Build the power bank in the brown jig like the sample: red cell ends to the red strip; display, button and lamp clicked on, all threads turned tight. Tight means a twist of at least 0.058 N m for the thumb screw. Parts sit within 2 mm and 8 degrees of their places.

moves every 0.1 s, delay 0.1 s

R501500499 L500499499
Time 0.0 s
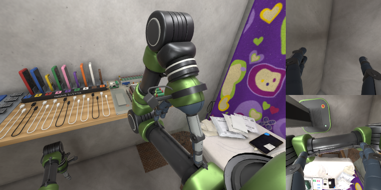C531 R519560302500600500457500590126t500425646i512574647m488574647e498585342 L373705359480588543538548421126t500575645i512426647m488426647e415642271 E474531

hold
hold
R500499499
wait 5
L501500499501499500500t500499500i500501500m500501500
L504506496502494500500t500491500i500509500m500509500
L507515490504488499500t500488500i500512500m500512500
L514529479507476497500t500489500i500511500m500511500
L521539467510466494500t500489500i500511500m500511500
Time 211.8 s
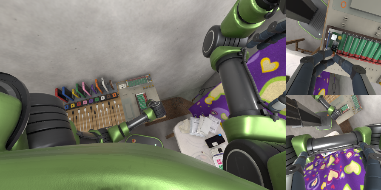C566 R558548284500600500517500599126t500425646i512574647m488574647e564573329 L511720312501600495458505591000t500507645i512490647m488497645e445654254 E510566

L497500497500497482500
L497501497500496479500
L497503498500496482500t500494498i500512495
L498505499500497488500
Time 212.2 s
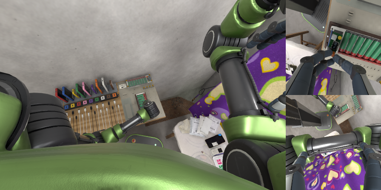C566 R558548284500600500517500599126t500425646i512574647m488574647e564573329 L511721312524597495456515589000t500507645i512490647m488497645e437654249 E510566

L499506500
L499506501
L497504501
L496503500
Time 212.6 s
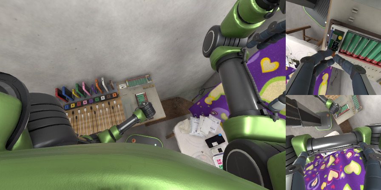C566 R558548284500600500517500599126t500425646i512574647m488574647e564573329 L511723312527596496456516588000t500507645i512490647m488497645e435653248 E510566

L494503499
L493503498
L494504499500497500500
L496505499500495500500
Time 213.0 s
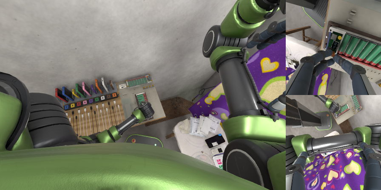C566 R558548284500600500517500599126t500425646i512574647m488574647e564573329 L509724312527596496455516588000t500507645i512490647m488497645e435653247 E510566

L498506500500495501500
L500507500500496503500
L502507500499498505500
L504507500498499506500
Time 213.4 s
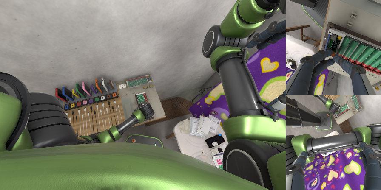C566 R558548284500600500517500599126t500425646i512574647m488574647e564573329 L509726312525597497450515585000t500507645i512490647m488497645e436653248 E510566

L504507500498500508500
L505506500497500510500
L505505500497500510500
L505504500498500508500
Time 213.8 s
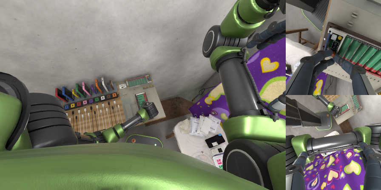C566 R558548284500600500517500599126t500425646i512574647m488574647e564573329 L510729313514599494449513585000t500507645i512490647m488497645e442654252 E510566

hold
hold
L500502499
hold
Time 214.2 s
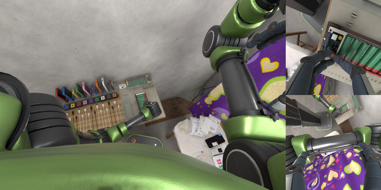C566 R558548284500600500517500599126t500425646i512574647m488574647e564573329 L511729313510599493448511585000t500507645i512490647m488497645e444654254 E510566

hold
hold
Lt500496498i500509496
L500500499t500499500i500503499m500501500
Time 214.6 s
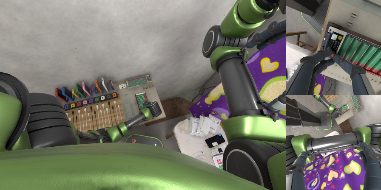C566 R558548284500600500517500599126t500425646i512574647m488574647e564573329 L511729313510599493448511585000t500507645i512489647m488497645e444654254 E510566

L500496499t500501500i500499500m500499500
L499491499499498500500t500502500i500498500m500498500
L495487499499488501500t500503500i500497500m500496500
L491486500498476502500t500504500i500496500m500495500
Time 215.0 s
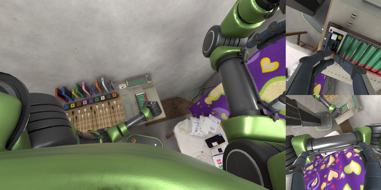C566 R558548284500600500517500599126t500425646i512574647m488574647e564573329 L510726313510599493442512581002t500510645i512486647m488494645e444654254 E510566

L487490501497461503500t500513500i500489499m500486501
L483495502496451504500t500520500i500482499m500478501
L481499502497445502500t500526500i500477500m500476502
L480500501499442499500t500527500i500474500m500472501
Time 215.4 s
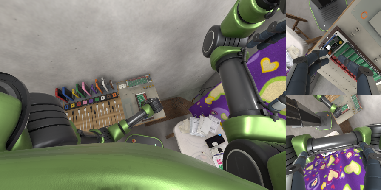C566 R558548284500600500517500599126t500425646i512574647m488574647e564573329 L505724314511599494411512544039t500529645i512470647m488475646e447654257 E510566

L479501501502442494500t500523500i500478500m500474501
L478501500503442491500i500487500m500482500
L478501501503442488500
L478501501502442487500
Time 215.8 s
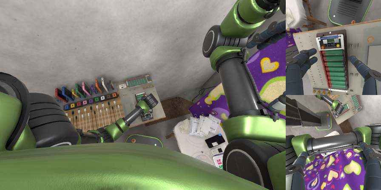C566 R558548284500600500517500599126t500425646i512574647m488574647e564573329 L499725314520598507405521479084t500551646i512450647m488450647e444654253 E510566

L478501501499442488500
L479501501495442489500
L480502502492443490500
L481501503490443491500
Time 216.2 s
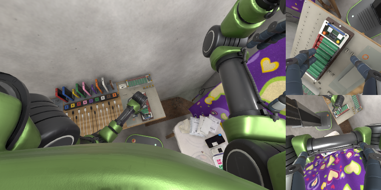C566 R558548284500600500517500599126t500425646i512574647m488574647e564573329 L492725315524595519443530423085t500552645i512449647m488449647e440654248 E510566

L480501502487443494500
L480501502484443496500
L481501502482442500500
L481501503480442502500
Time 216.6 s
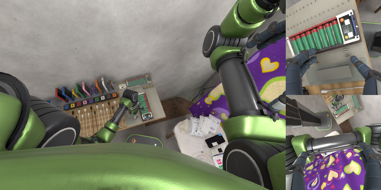C566 R558548284500600500517500599126t500425646i512574647m488574647e564573329 L485726316516597517506516401085t500552645i512449647m488449647e441654246 E510566

L481500504480442505500
L481501504481442506500
L481501503486442506500
L481501502491441504500
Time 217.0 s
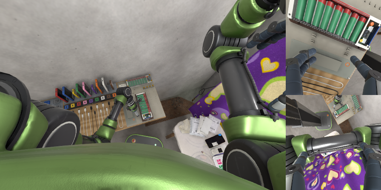C566 R558548284500600500517500599126t500425646i512574647m488574647e564573328 L479726318504600502568498426085t500552645i512449647m488449647e443654247 E510566

L480501500496441503500
L480501500499441502500
L480501500500443502500
L482502501501447502500
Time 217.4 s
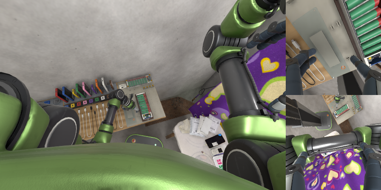C566 R558548284500600500517500599126t500425646i512574647m488574647e564573329 L472727318501600499599499487085t500552645i512449647m488449647e443653238 E510566

L486504501501458501500
L491505501501472501500
L495504500501485500500
hold
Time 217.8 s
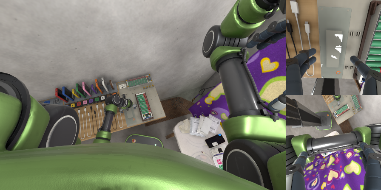C566 R558548284500600500517500599126t500425646i512574647m488574647e564573329 L468729319500600499596500526085t500552645i512449647m488449647e443651231 E510566

L499500499
hold
hold
hold
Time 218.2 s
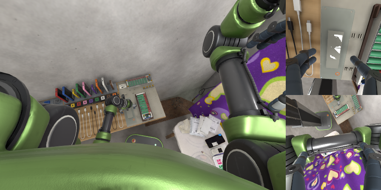C566 R558548284500600500517500599126t500425646i512574647m488574647e564573329 L468729319500600500596500528085t500552645i512449647m488449647e443651231 E510566

hold
L501500499
hold
hold
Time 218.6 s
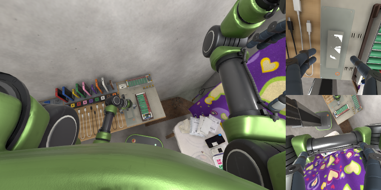C566 R558548284500600500517500599126t500425646i512574647m488574647e564573329 L468729319500600500596500528085t500552645i512449647m488449647e442651231 E510566

hold
hold
hold
hold
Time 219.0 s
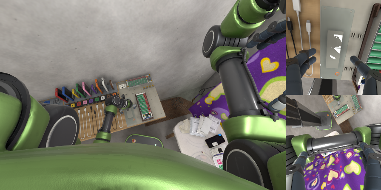C566 R558548284500600500517500599126t500425646i512574647m488574647e564573329 L468729319500600500596500528085t500552645i512449647m488449647e442651231 E510566

L500505499
L500510499
L500516499
L500517500
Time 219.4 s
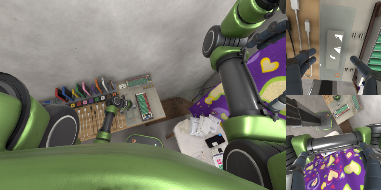C566 R558548284500600500517500599126t500425646i512574647m488574647e564573329 L468732319500600500596500528085t500552645i512449647m488449647e443651232 E510566

L500515499
L500510499
L500505499
hold
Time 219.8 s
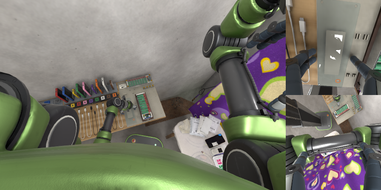C566 R558548284500600500517500599126t500425646i512574647m488574647e564573329 L468736319500600500596500528085t500552645i512449647m488449647e443652233 E510566

hold
hold
hold
hold
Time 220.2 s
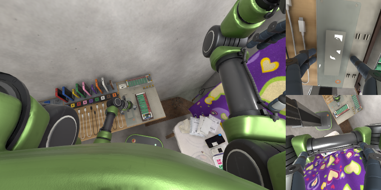C566 R558548284500600500517500599126t500425646i512574647m488574647e564573329 L468736319500600500596500528085t500552645i512449647m488449647e443652233 E510566

hold
L500500499t500497500i500502500m500502500
L500500499500500501500t500495500i500504500m500504500
Lt500495500m500504500
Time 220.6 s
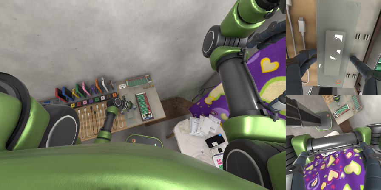C566 R558548284500600500517500599126t500425646i512574647m488574647e564573329 L468736319500600500596500528080t500548645i512452647m488452647e443652233 E510566

Lt500495500i500504500m500505500
Lt500495500i500504500m500505500
Lt500499500i500504500m500500499
L499496499t500498500i500501500m500501500
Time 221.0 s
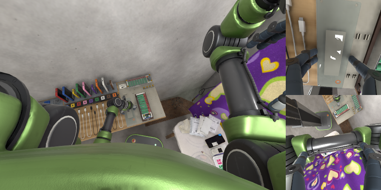C566 R558548284500600500517500599126t500425646i512574647m488574647e564573329 L468736319499600500596501528076t500547645i512454647m488454646e442652233 E510566

L499492499t500494500i500503500m500504500
L500485499t500491500i500505500m500507500
L503480500t500490500i500507500m500507500
L514479504t500490499i500508499m500508500
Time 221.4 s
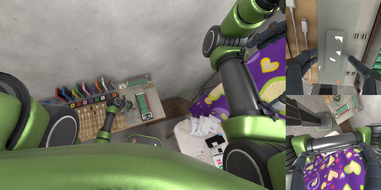C566 R558548284500600500517500599126t500425646i512574647m488574647e564573329 L468732319499600500596501528074t500545646i512454647m488454647e442651232 E510566

L527482508
L544488515m500509500
L557492520i500508500
L563495522
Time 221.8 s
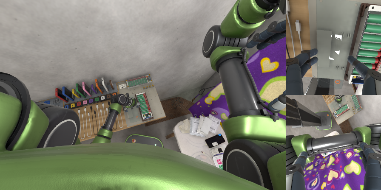C566 R558548284500600500517500599126t500425646i512574647m488574647e564573329 L481728324499600500596501528073t500545645i512454646m488454647e440653238 E510566

L561497520
L548500515
L532502509
hold
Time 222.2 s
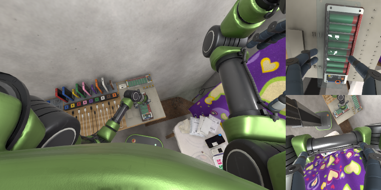C566 R558548284500600500517500599126t500425646i512574647m488574647e564573328 L499728329499600500596501528073t500545645i512454647m488454647e442654249 E510566

L506500501
hold
L500499499500500499500
hold
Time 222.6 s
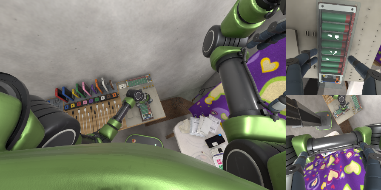C566 R558548284500600500517500599126t500425646i512574647m488574647e564573329 L500728330499600500596501528073t500545645i512454647m488454647e443654251 E510566

hold
hold
L499500499
hold
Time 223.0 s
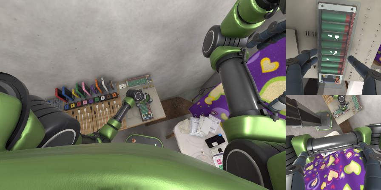C566 R558548284500600500517500599126t500425646i512574647m488574647e564573329 L500728330500600500596500528073t500545645i512454647m488454647e443654250 E510566

hold
L499501499
L499504499
L500507499501500500500
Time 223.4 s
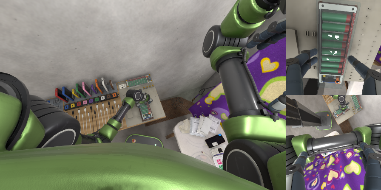C566 R558548284500600500517500599126t500425646i512574647m488574647e564573329 L499728330500600500596500528073t500545645i512454647m488454647e443654250 E510566

L500508499
L500507499
L500505499
hold
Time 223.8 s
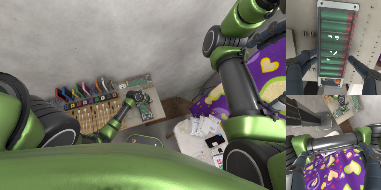C566 R558548284500600500517500599126t500425646i512574647m488574647e564573329 L499731330500600500596500528073t500545645i512454647m488454647e443654251 E510566

hold
hold
hold
Lt500493500i500506500m500506500
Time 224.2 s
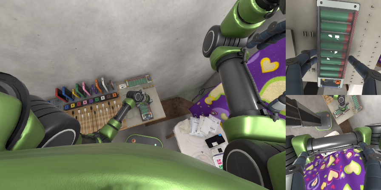C566 R558548284500600500517500599126t500425646i512574647m488574647e564573329 L500731330500600500596500528073t500545645i512454647m488454647e443654251 E510566

L499499499t500498500i500502500m500502500
L499495499t500501500i500499500m500499500
L499491499t500502500i500498500m500498500
L500487499t500503500i500497500m500497500
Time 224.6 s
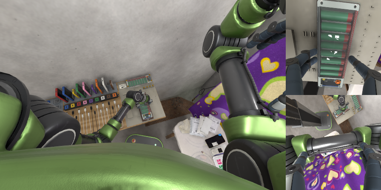C566 R558548284500600500517500599126t500425646i512574647m488574647e564573329 L499730330500600500596500528077t500546645i512453647m488453647e443654250 E510566

L500486499t500504500i500496500m500496500
Lt500505500
L500495499m500498500
hold
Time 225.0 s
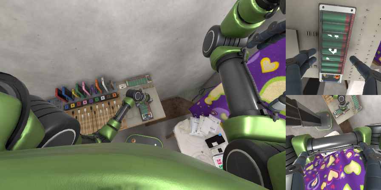C566 R558548284500600500517500599126t500425646i512574647m488574647e564573329 L499727330500600500596500528085t500551645i512449647m488449647e442654250 E510566

hold
hold
L500499505500497500500t500493500i500506500m500506500
L500499512500493500500t500487500i500512500m500512500
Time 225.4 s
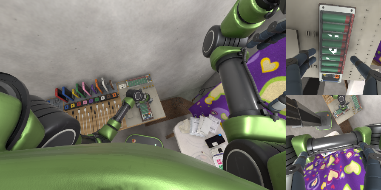C566 R558548284500600500517500599126t500425646i512574647m488574647e564573329 L500726331500600500596500529079t500548645i512452647m488452647e442654250 E510566

L500499520500490500500t500487500i500512500m500512500
L500500526500488500500t500488500i500512500m500512500
L501500533500485500500t500488500i500512500m500512500
L501499538500482500500t500488500i500512500m500512500
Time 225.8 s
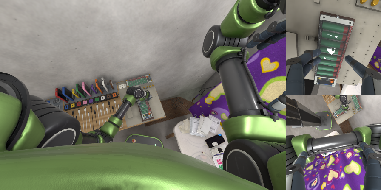C566 R558548284500600500517500599126t500425646i512574647m488574647e564573329 L500727340500600500590500543048t500532645i512467647m488467647e445654255 E510566

L501499542500480500500t500488500i500512500m500512500
L501499543500479500500t500488500i500512500m500512500
L501499544501479500500t500488500i500512500m500512500
L501499543501480500500t500498499i500502499m500502499
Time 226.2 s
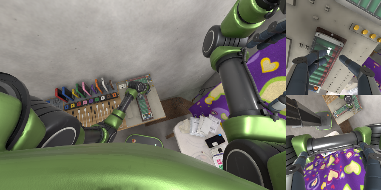C566 R558548284500600500517500599126t500425646i512574647m488574647e564573329 L500727353500600499579501562023t500519645i512480647m488480647e450653266 E510566

L501500542501481500500t500495498i500505498m500505498
L501501539500482500500t500499500i500501500m500501500
L500501534500484500500t500496500i500503500m500503500
L500501527501487500500t500495499i500505499m500505499
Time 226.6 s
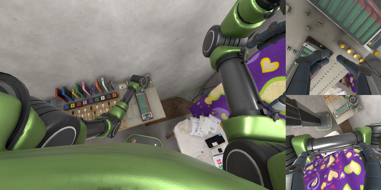C566 R558548283500600500517500599126t500425646i512574647m488574647e564573328 L500727368500600499562501578015t500515645i512483646m488483646e455651277 E510566

L500502519501490500500t500493497i500506498m500506498
L500502513501493500500t500502501i500499501m500499501
Lt500501501i500499501m500499501
L500500502t500503502i500500501m500499501
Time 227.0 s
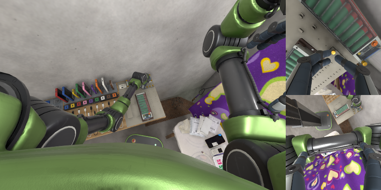C566 R558548283500600500517500599126t500425646i512574647m488574647e564573328 L500728373500600500556500583011t500514644i512485646m488485646e457649281 E510566

Lt500500501i500501500m500501500
Lt500501501i500501501
Lt500498500i500501500m500501500
Lt500501500i500500501
